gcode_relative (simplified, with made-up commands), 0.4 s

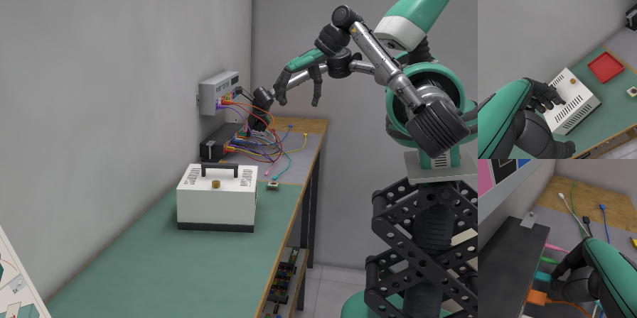R 652 -294 41, 40 -4 -91, -10 -99 -1, 0, tips 11 43 124, 16 56 127, 7 46 63, -10 43 56, -22 42 51. L 371 331 308, 0 0 -100, -100 0 0, 61, tips 15 -9 125, 21 -85 126, 4 -85 125, -12 -86 122, -27 -87 110. Base. Camera 210 1541 538, 24 -92 -30, -97 -26 1

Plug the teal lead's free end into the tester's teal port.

T1 G91 G1 X-9.1 Y-3.6 Z-0.9
T1 M100 (thumb) -4.0 -39.4 14.8
T1 M100 (index) -7.9 38.2 16.3
T1 M100 (middle) -1.0 -1.2 9.6
T1 M100 (ring) 0.4 -2.9 10.3
T1 M100 (little) 0.1 -2.5 7.3
T2 G91 G1 X0.0 Y0.0 Z0.0 A0.0 B0.0 C0.0 S60.7
M100 (base) 0.1 0.1 0.1
